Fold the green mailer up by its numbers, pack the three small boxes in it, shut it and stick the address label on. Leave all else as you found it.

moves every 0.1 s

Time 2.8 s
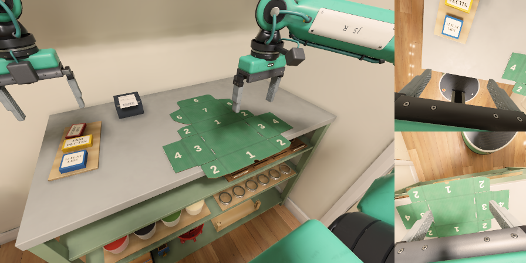C539 R538565358500600500411500455110e623527324 L413559341500600500589500546110e371518260 E472539

R500499498 L500499498
E510505
E536517
L499499499 E567531
R499499499 E589541
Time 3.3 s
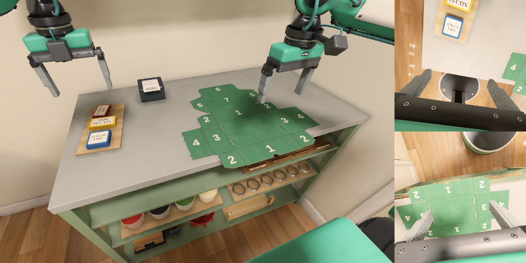C544 R560564350500600500404500471110e638525301 L434557355500600499595500530110e378517282 E482543

E592543
E572534
hold
hold
hold
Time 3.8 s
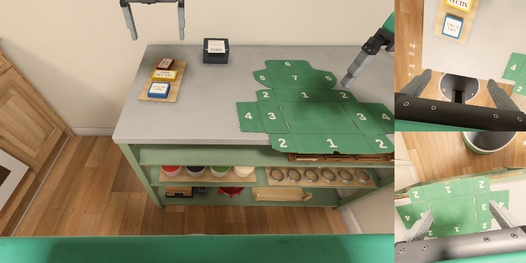C552 R593561328500600500400500501110e652523258 L474555370500600499600500500110e399514318 E500552

hold
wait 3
R499498499
R499495499e499495502 L499496499e501497501
R499490499e499490502 L499491499e501492501
R499486498e499486502 L499486498e501488501
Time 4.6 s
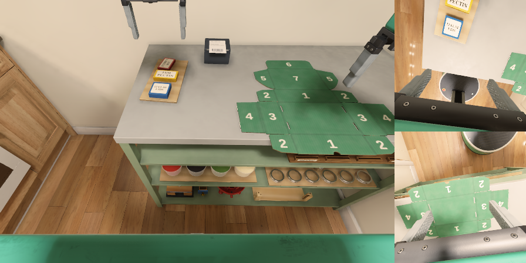C552 R593561328500600500400500501110e652523258 L474555370500600499600500500110e399514318 E500552

R499483498e499483502 L499483498e501485501
R499479499e499479502 L499478499e501481501
R499475499e499477502 L499475499e502479501
R499473499e498476502 L499474499e502479501
R499475499e498477502 L498476498e502480501
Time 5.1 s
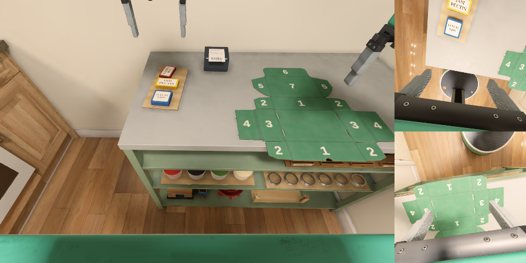C552 R593559328500600500400500501110e652522258 L474553370500600499600500500110e400514318 E500552

R499478499e499479502 L498478498e501481501
R499479498e499479502 L499479499e501481501
R499479498e499478502 L499479499e502480501
R499480499e499479502 L499480499e501481501
R498479499e499479502 L499479499e501481501
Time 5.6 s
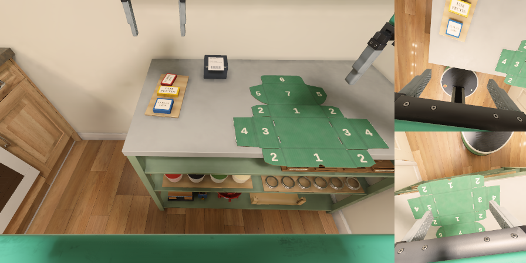C552 R594559328500600500400500501110e652522258 L474553370500600499600500500110e399513318 E500552

R498479499e499479502 L499480499e501481501
R499481499e499480502 L499481498e501482501
R499481498e499481502 L498481498e501483501
R499480498e499481502 L498481499e501483501
R499480499e499480502 L499480499e501482502
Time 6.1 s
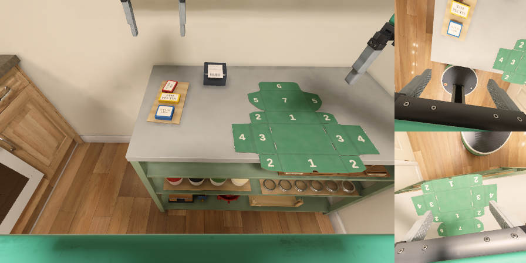C552 R593559328500600500400500501110e652522258 L474553370500600499600500500110e399513318 E500552

R499479499e499478502 L499479499e501481502
R499478499e499477502 L499478498e501480501
R499478499e499478502 L499478498e501480501
R499478498e499478502 L499479499e501480501
R498478498e499478502 L498478499e502480501
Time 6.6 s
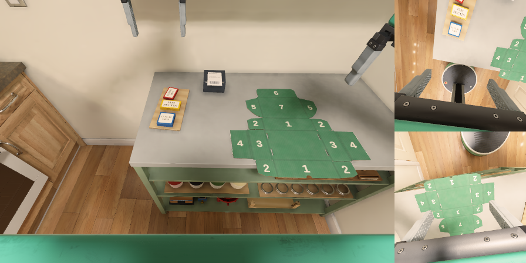C552 R594559328500600500400500501110e652522258 L474553370500600499600500500110e399513318 E500552

R498478499e499478502 L498478499e501481501
R499479499e499479502 L499480498e501482501
R499479499e499479502 L499480498e501481501
R499480498e499479502 L499480499e501481501
R499479498e499479502 L499479499e502481501
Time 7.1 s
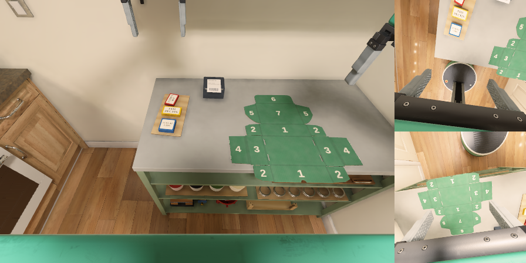C552 R593559328500600500400500501110e652522258 L474553370500600499600500500110e399513318 E500552

R499480499e499479502 L499480498e501482501
R498483499e499480502 L498483498e500483502
R498487498e500483502 L498488499e500486502
R499492498e500490502 L499493499e501492502
L499497499
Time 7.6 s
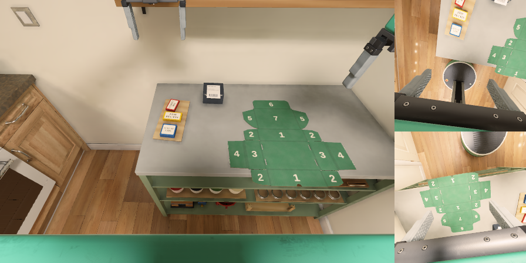C552 R594561328500600500400500501110e653523258 L474555370500600499600500500110e399514318 E500552

L499498499
hold
R498497499
hold
hold
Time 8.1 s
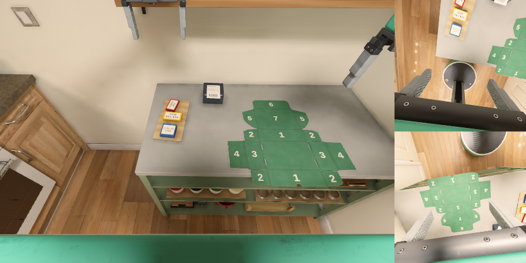C552 R593561328500600500400500501110e653523258 L474555370500600499600500500110e399514318 E500552

L500500498500500499500
L502502497499499498500
L505505495497497496500
L508508493496496495500
L510512491495495493500
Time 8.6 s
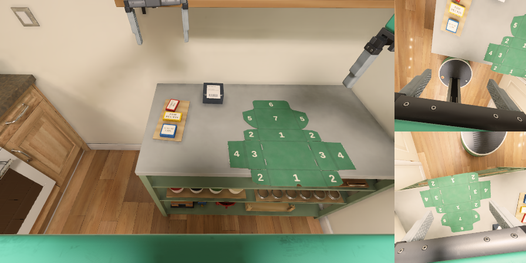C552 R593561328500600500400500501110e652523258 L477557369505600496600495504110e398516319 E500552

L513513490493494491500
L516515487491493489500
L519515484489491488500
L521515482487489488500
L522514481485487487500e494529507
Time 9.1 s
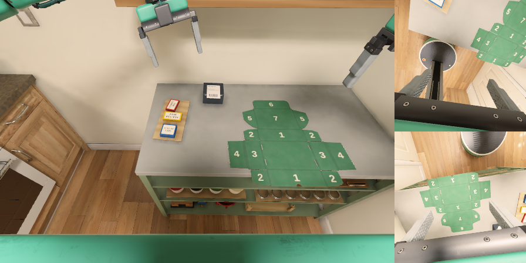C552 R593561328500600500400500501110e653523258 L487566362527594480595478523110e396526322 E500552

L523513479482486486500e493534507
L523510478479484486500e493535506
L523506477476483486500e492535504
L523503477473482486500e491537502
L522500478469481487500e490541500
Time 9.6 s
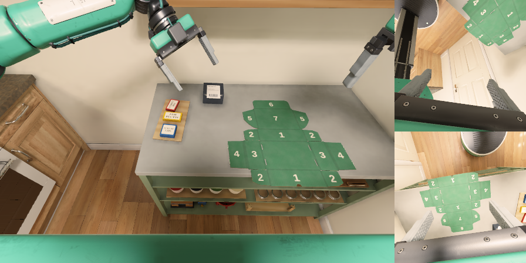C552 R593561328500600500400500501110e653523258 L501571350559570459575474561110e391545324 E500552

L519495480466481488500e490543498
Re499501502 L515491484463481489500e490544496
L511489489459481490500e491545494
L507487493455482491500e489545490
L502487499453484492500e489544487
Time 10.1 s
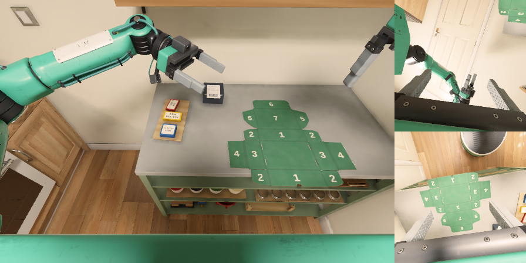C552 R593560328500600500400500501110e653523258 L510567343585520452544522587110e385568321 E500552

L497488505450486492500e489545484
L492490510448487493500e490546481
L487494515445489493500e489545477
L483499519444492492500e489542475
L479507522443495492500e489540472
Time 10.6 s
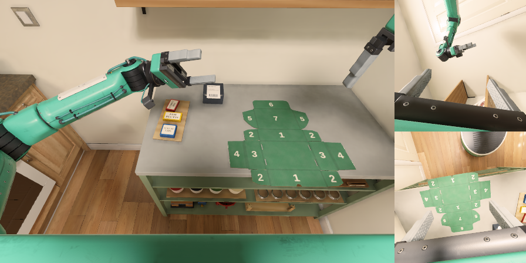C552 R594561328500600500400500501110e653523258 L505563351593470481535586536110e378592309 E500552

L476514524441497491500e489538469
L473521524441498490500e488535466
L471530522440499489500e488533464
L471537518441500488500e489529463
L471543514442501486500e489525462
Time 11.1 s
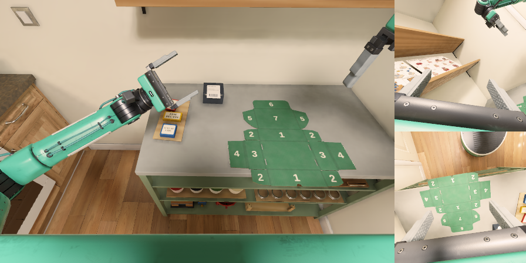C552 R593561328500600500400500501110e653523258 L491578364586459531551562440110e371610290 E500552

L472548508443502485500e490521462
L473552502444502484500
L475555495444501483500
L478556487446501483500
L480555480448501483500
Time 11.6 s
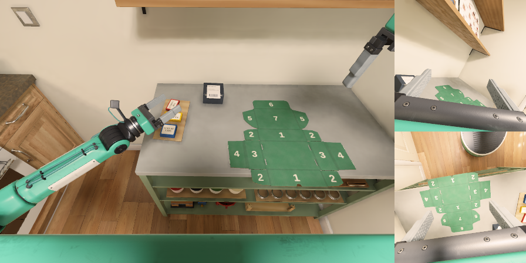C552 R594561328500600500400500501110e653523258 L477608363578486561553461424110e364619268 E500552

L482553475450500483500
L486550469451499484500e493504466
L488547464452499484500e491500468
L490541461456498485500e492498471
L492536457457498487500e492496472
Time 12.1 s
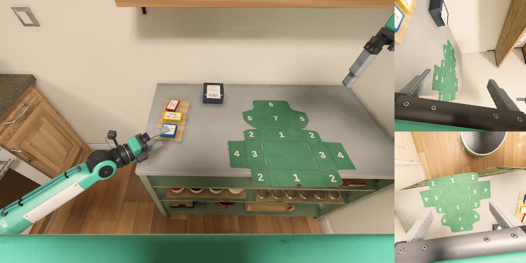C552 R594561328500600500400500501110e653523258 L469635346577521560531405493110e359620249 E500552

L494531455459498488500e493494474
L495526456462498489500e493493476
L496522456464498490500e494493479
L497518456466498491500e494493481
L498513459469498492500e495493483
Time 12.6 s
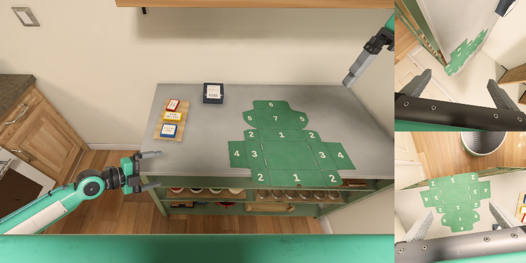C552 R594561328500600500400500501110e653523259 L466649321582542540510422562110e355616235 E500552

L499509462472499494500e496493485
L500506464475499495500e497494487
L499504468478499495500e497494488
L499503471481499496500e497494490
L499501476484500497500e498495493
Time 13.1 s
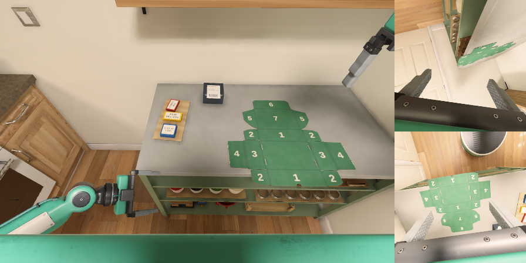C552 R594561328500600500400500501110e653523259 L466653303585548521502458591110e353612227 E500552

L500500480487500498500e498497495
L500500485490500498500e499498496
L500499489493500499500e499498497
L499499494496500500500
hold
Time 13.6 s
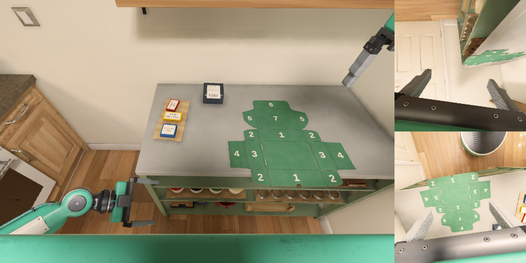C552 R594561328500600500400500501110e653523259 L466653296586549513500474597110e352610225 E500552

L500500499
hold
L500499499
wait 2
L499499498
hold
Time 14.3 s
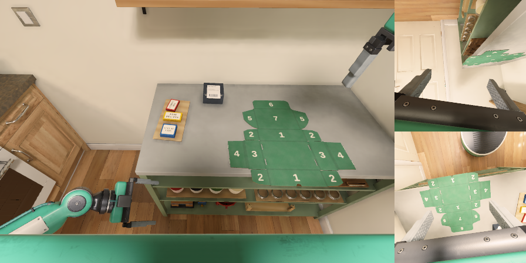C552 R594561328500600500400500501110e653523259 L465653296586549513500474597110e352610225 E500552

hold
L500499499
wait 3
R498500499500501501500
R495502499500503502500
R491503499499504504500
R488504499498506506500
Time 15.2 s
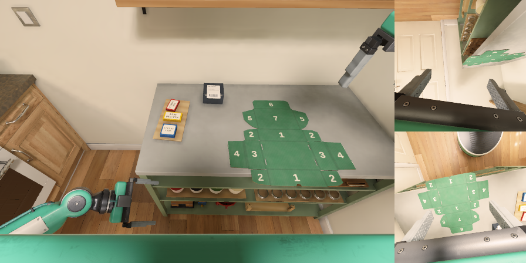C552 R591562329496600499400496505110e653523259 L465653296586549513500474597110e352610225 E500552

R485506500498508508500
R481507500497510510500
R478507499496512511500
R475507499494514512500e500507508
R472506499492517514500e501509508
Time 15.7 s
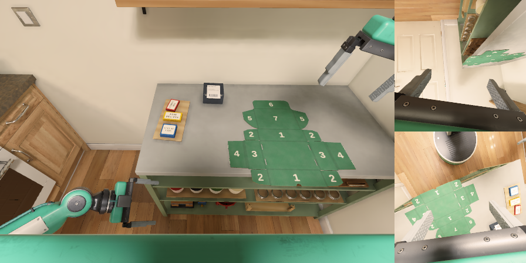C552 R581566329477597494406479526110e653525262 L465652296586549513500474597110e352610225 E500552

R470505500490519516500e501510508
R468503500489521516500e501511508
R466502500486523517500
R466500501483524518500
R466497503479526519500e501513508
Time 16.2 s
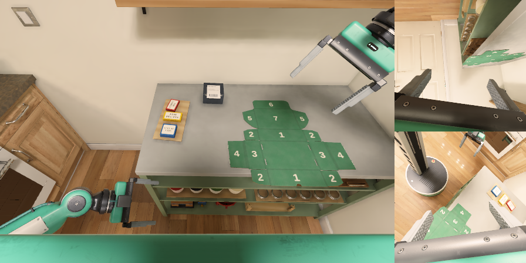C552 R563568330445582488435466568110e653530266 L465652295586549513500474597110e352610225 E500552

R467494505476528519500e501515508
R468493508472529519500e501515508
R470491511468530520500e501517508
R475489514465530520500e502517505
R479489518461530520500e501518506
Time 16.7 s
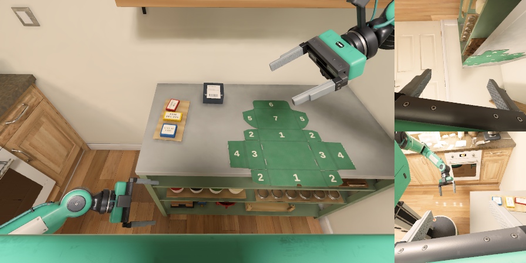C552 R546564336413549491492503600110e654539270 L465652295586549513500474597110e352610225 E500552

R483490523457530520500e501518506
R488492527454529521500e501518505
R494496531452529522500e501518503
R501501535448528523500e502519501
R507507537446527524500e502519500
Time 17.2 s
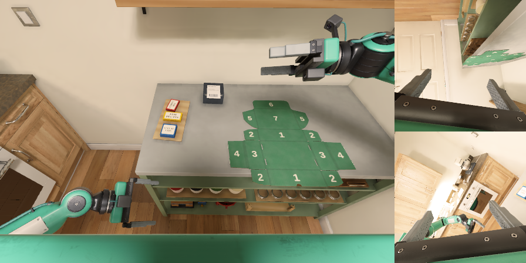C552 R541562352402513517520583551110e655549272 L465652295586549513500474597110e352610225 E500552

R512514538446526525500e501519501
R516520537446525525500e501517500
R518525535446524526500e501516501
R519529532447523527500e500514501
R518531527450521527500e499512502
